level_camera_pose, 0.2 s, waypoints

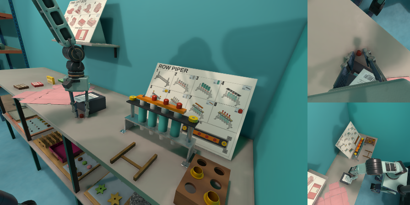R -333 339 607, 0 100 0, -96 0 -27, 34. Base. Camera 1165, 3 39 92, 100 -8 0
R417585402500600500404500473034 B500500500

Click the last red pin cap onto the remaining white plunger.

R417585402500600500404500473000
